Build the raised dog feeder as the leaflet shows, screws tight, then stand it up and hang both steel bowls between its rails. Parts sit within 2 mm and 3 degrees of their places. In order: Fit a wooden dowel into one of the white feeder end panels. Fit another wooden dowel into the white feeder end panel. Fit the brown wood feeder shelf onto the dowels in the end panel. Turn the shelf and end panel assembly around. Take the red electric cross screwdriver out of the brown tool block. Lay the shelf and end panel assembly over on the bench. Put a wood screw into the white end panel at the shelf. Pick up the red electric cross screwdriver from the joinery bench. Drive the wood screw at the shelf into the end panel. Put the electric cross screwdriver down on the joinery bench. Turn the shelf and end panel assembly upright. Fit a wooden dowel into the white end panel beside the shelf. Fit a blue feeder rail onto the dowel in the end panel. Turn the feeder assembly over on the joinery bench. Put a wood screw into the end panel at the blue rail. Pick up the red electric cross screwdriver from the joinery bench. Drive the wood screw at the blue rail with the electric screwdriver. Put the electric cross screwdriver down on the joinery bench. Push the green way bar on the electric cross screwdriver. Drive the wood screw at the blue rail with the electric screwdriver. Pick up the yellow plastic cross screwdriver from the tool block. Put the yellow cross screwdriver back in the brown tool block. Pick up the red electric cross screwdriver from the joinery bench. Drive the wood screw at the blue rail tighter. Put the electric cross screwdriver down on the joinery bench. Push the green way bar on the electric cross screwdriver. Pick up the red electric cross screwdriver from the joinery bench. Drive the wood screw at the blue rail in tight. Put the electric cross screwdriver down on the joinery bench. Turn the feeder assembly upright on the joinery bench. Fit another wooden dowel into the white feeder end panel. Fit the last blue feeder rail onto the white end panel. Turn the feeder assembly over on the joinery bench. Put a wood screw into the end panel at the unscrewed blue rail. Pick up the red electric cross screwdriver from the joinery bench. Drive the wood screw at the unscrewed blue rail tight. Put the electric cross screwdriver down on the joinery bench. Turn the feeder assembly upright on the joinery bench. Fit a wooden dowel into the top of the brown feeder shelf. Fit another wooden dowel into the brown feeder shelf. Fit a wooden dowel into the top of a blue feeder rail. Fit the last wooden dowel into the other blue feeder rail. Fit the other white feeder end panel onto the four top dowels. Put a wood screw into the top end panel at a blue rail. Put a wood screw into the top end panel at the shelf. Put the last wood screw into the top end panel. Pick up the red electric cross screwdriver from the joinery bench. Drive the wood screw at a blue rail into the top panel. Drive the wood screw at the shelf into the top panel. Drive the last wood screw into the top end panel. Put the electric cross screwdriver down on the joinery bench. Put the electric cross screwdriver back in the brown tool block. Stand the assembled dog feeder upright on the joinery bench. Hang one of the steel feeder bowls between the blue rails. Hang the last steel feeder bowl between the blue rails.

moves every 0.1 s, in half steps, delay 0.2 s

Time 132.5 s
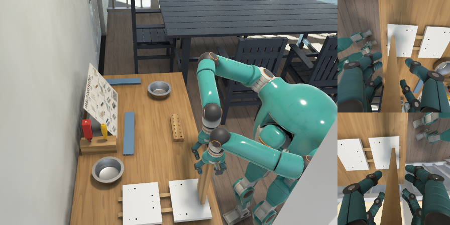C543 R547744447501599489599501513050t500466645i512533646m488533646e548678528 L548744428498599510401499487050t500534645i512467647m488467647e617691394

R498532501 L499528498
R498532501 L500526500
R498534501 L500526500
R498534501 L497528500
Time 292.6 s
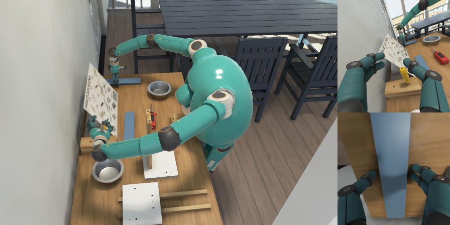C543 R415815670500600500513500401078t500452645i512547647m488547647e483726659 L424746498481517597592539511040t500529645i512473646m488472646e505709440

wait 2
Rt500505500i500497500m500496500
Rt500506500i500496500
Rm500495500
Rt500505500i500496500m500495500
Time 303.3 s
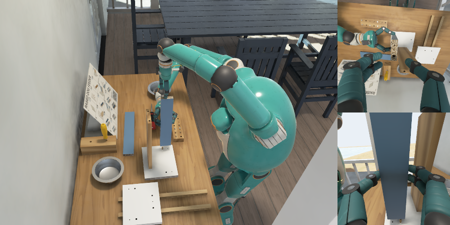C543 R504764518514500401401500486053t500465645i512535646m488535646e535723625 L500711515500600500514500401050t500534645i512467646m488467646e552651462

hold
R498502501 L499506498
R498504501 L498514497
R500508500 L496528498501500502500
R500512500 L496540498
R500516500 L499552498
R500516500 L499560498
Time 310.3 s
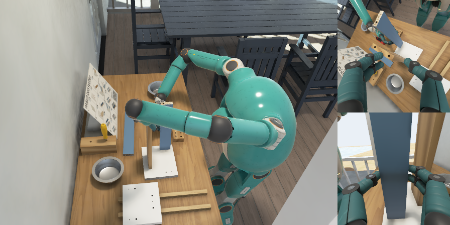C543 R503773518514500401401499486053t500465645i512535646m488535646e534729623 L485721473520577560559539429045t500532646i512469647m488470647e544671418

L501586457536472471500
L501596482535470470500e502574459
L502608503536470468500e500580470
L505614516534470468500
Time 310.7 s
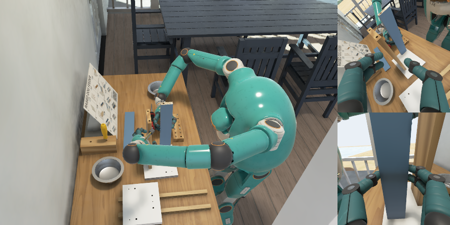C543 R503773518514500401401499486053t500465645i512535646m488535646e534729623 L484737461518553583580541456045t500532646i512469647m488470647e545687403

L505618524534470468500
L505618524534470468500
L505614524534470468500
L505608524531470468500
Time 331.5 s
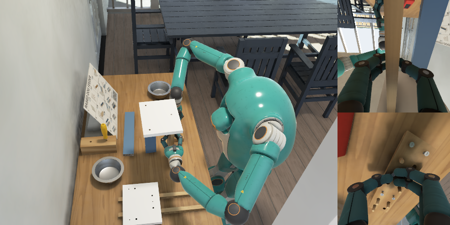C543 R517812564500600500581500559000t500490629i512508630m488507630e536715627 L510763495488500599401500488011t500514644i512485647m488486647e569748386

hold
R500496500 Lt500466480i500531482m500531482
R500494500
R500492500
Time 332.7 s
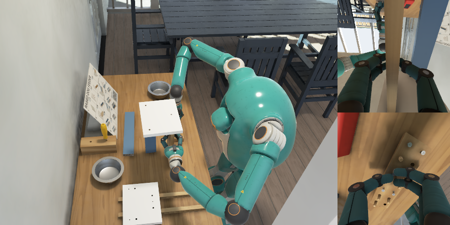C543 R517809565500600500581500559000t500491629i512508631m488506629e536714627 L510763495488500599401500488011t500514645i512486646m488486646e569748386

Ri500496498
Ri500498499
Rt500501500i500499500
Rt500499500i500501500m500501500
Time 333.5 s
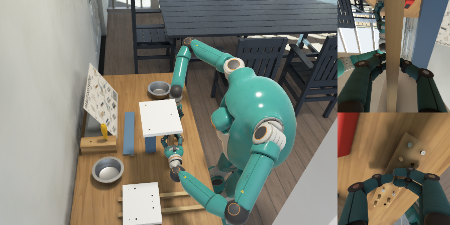C543 R517809565500600500581500559002t500489629i512510631m488507629e536714627 L510763495488500599401500488011t500514645i512486646m488486646e569748386

Rm500507501
Ri500503500
hold
hold
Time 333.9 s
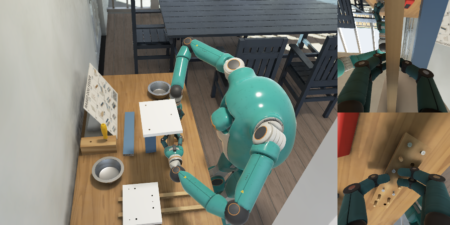C543 R517809565500600500581500559016t500483629i512517631m488515630e536714627 L510763495488500599401500488011t500514645i512486646m488486646e569748386

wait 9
R500502500t500502500i500499500
R500504500t500505499i500497499m500497499
R501506502t500502500i500497500m500497500
R501506502t500504498i500496498m500497498
R500504500t500499501i500499500m500499501
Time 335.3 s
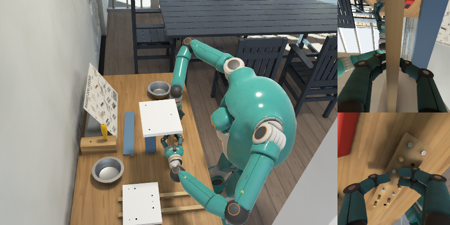C543 R517810565500600500581500559015t500484629i512517631m488516630e536714627 L510763495488500599401500488011t500514645i512486646m488486646e569748386

Rt500503499i500497499m500497499
Rt500498501i500501501m500501501
R500500500t500499501i500500501m500501501
Rm500501501
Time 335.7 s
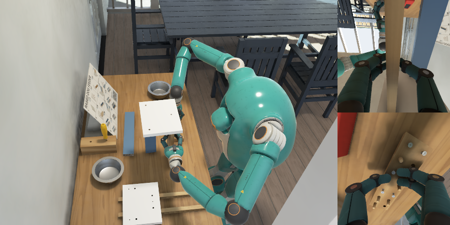C543 R517810565500600500581500559010t500486629i512513630m488513630e536714627 L510763495488500599401500488011t500514645i512486646m488486646e569748386

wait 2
R500502500
hold
R498504501
R498506501
R500508500
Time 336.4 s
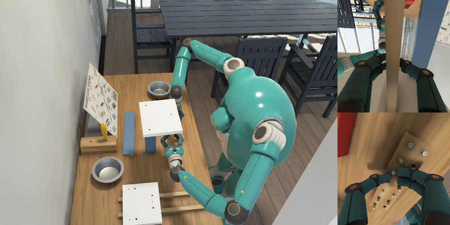C543 R517811565500600500581500559011t500485630i512514631m488514631e536715627 L510763495488500599401500488011t500514645i512486646m488486646e569748386

R500506500
hold
R500502500
R500502500
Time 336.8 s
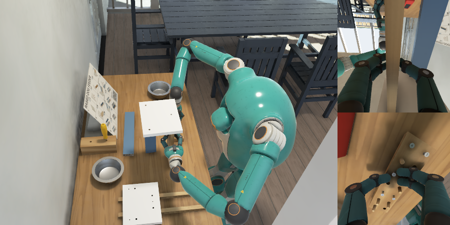C543 R517812565500600500581500559011t500485630i512514631m488514631e536715627 L510763495488500599401500488011t500514645i512486646m488486646e569748386

hold
hold
Rt500505500i500495500m500495500
hold
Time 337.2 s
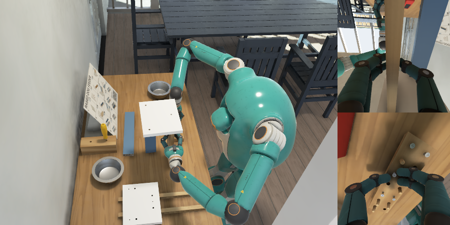C543 R517812565500600500581500559011t500485630i512514631m488514631e536716627 L510763495488500599401500488011t500514645i512486646m488486646e569748386

Rt500505500i500495500m500495500
Rt500504500i500495500m500495500
Rt500499500i500499500m500495500
Rt500500499i500499499m500499499
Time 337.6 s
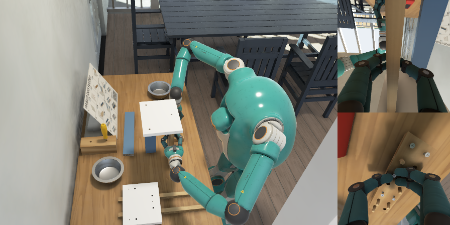C543 R517812565500600500581500559002t500490630i512509631m488509631e536716627 L510763495488500599401500488011t500514645i512486646m488486646e569748386

Rt500501498i500498498
Rm500501499
Rt500503499i500497499m500499499
Rt500502500m500499500
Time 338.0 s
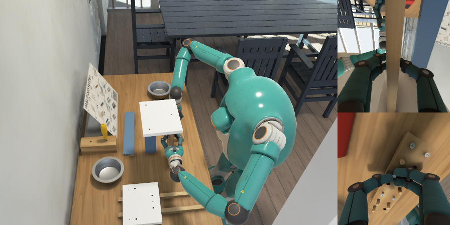C543 R517812565500600500581500559000t500490629i512508630m488507630e536716627 L510763495488500599401500488011t500514645i512486646m488486646e569748386

Rt500501500i500498500
hold
Ri500498499
hold
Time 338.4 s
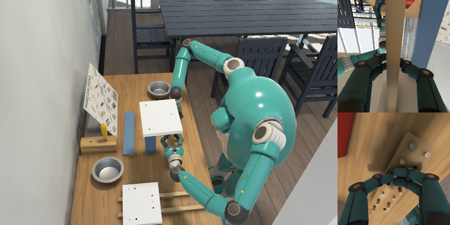C543 R517812565500600500581500559000t500491629i512508631m488506630e536716627 L510763495488500599401500488011t500514645i512486646m488486646e569748386

R500496500
R500494500
R500492500
R500490500
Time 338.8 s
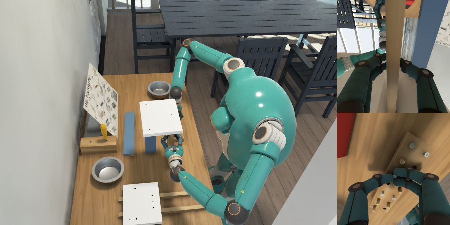C543 R517812565500600500581500559000t500491629i512508631m488506630e536715627 L510763495488500599401500488011t500514645i512486646m488486646e569748386

R500488500
R500490500
R500492500t500501499
hold
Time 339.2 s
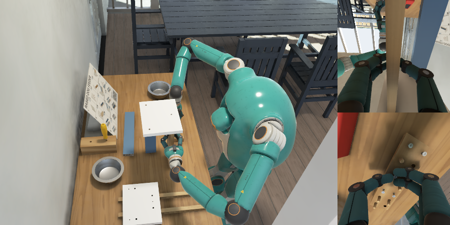C543 R517810565500600500581500559000t500491629i512507630m488506630e536714627 L510763495488500599401500488011t500514645i512486646m488486646e569748386

Rt500501500i500499500
Rt500501500
hold
Rt500501500m500499500
Ri500499500
Rt500501500
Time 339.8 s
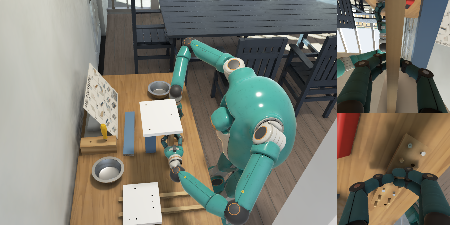C543 R517809565500600500581500559000t500493628i512505630m488505630e537714627 L510763495488500599401500488011t500514645i512486646m488486646e569748386

Rm500499500
Rt500499500i500501500m500501500
Rt500494501i500506501m500506501
Rt500490501i500511501m500511501
Rt500490501i500511501m500511501
Ri500507500m500507500
hold
Lt500467480i500532481
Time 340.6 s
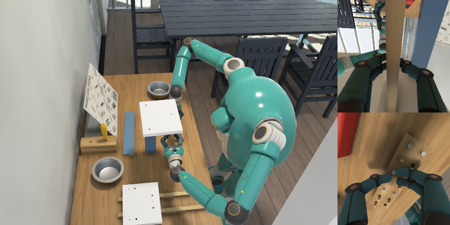C543 R517809565500600500581500559012t500485629i512514631m488514631e536714627 L510763495488500599401500488011t500514645i512486646m488486646e569748386

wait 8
R500502500t500502500
R500504500t500505498i500497499m500497499
R500506500t500503500i500497500m500497500
R500508500t500504498i500496499m500497499
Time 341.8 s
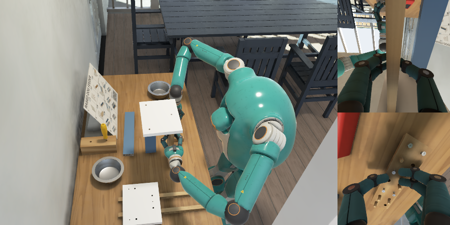C543 R517810565500600500581500559016t500483629i512516631m488516630e536714627 L510763495488500599401500488011t500514645i512486646m488486646e569748386

Rt500508496i500493497m500493497
Rt500501499i500498499m500498499
R501500502t500497502i500502501m500501501
hold
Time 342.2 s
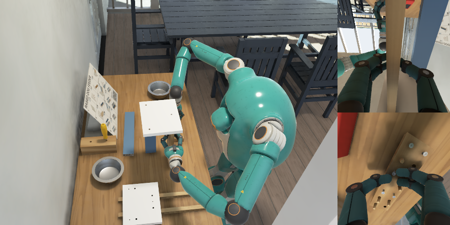C543 R517811565500600500581500559004t500490626i512510629m488511628e536715627 L510763495488500599401500488011t500514645i512486646m488486646e569748386

hold
R500500500
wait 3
R500502500
R499504498
R499506498
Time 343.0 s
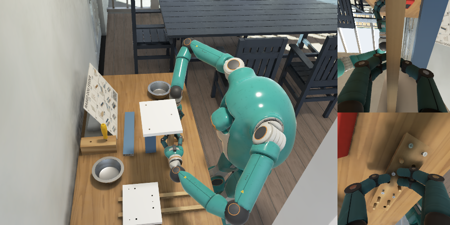C543 R517811565500600500581500559012t500485629i512514630m488514630e536715627 L510763495488500599401500488011t500514645i512486646m488486646e569748386

R500506500
R500506500
R500504500
hold
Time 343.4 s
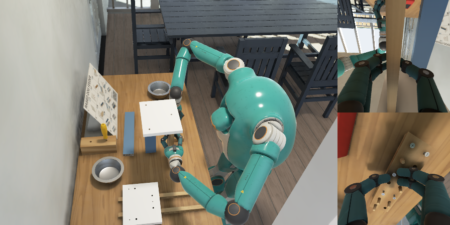C543 R517812564500600500581500559012t500485629i512514630m488514630e536716627 L510763495488500599401500488011t500514645i512486646m488486646e569748386

hold
Rt500505500i500496500m500496500
Ri500495500
Rt500505500m500495500
Rt500504500i500495500m500495500
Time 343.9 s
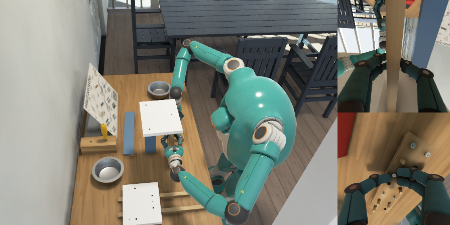C543 R517812564500600500581500559008t500487629i512512630m488512630e536716627 L510763495488500599401500488011t500514645i512486646m488486646e569748386

Rt500503500i500495500m500495500
Rt500498500i500501500m500495500
Rt500500499i500499499m500500499
Rt500501498i500498498m500501499
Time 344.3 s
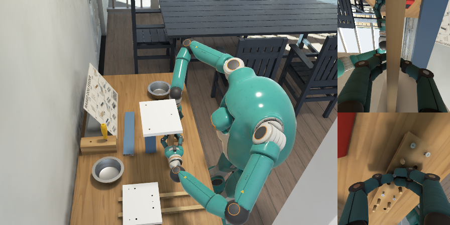C543 R517812564500600500581500559000t500491630i512509631m488507630e536716627 L510763495488500599401500488011t500514645i512486646m488486646e569748386

R500502500t500503499m500501500
hold
Rt500501500
hold
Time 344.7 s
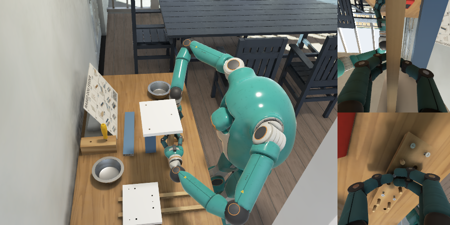C543 R517812565500600500581500559000t500490629i512509630m488506630e536716627 L510763495488500599401500488011t500514645i512486646m488486646e569748386

hold
hold
R502498499
R502496499
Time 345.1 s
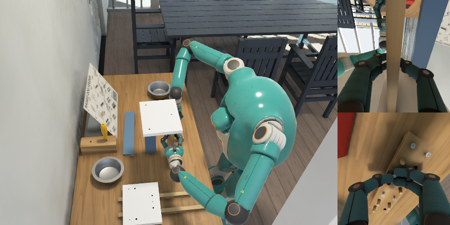C543 R517813565500600500581500559000t500491629i512509630m488506630e536716627 L510763495488500599401500488011t500514645i512486646m488486646e569748386

R500494500
R500490500
R500488500t500501499
R500488500e498488497
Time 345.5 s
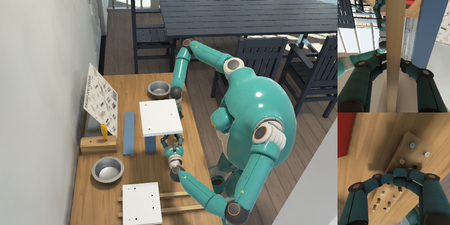C543 R517812564500600500581500559000t500491629i512508630m488506630e536715627 L510763495488500599401500488011t500514645i512486646m488486646e569748386

R500490500i500499500
R500494500t500501500
hold
hold
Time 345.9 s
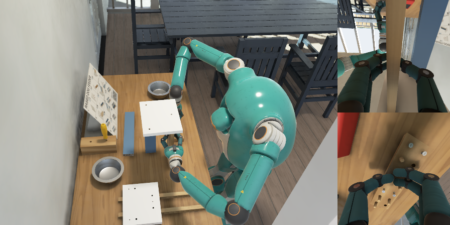C543 R517810564500600500581500559000t500492628i512507630m488506630e536713627 L510763495488500599401500488011t500514645i512486646m488486646e569749386

Ri500499500m500499500
Rt500501500
Ri500499500
Ri500499500
Rt500501500i500499500m500499500
hold
Rt500498500i500502500m500502500
Rt500492501i500508501m500508500
Rt500489501i500511501m500511500
Rt500491501m500510501
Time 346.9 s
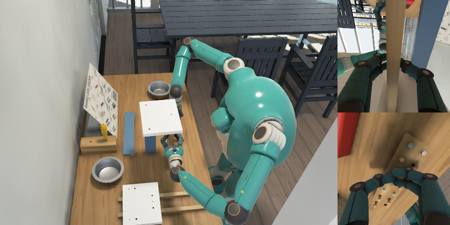C543 R517809564500600500581500559000t500492628i512506630m488506630e536713627 L510763495488500599401500488011t500514645i512486646m488486646e569748386

Ri500506500
Rm500503500
hold
hold
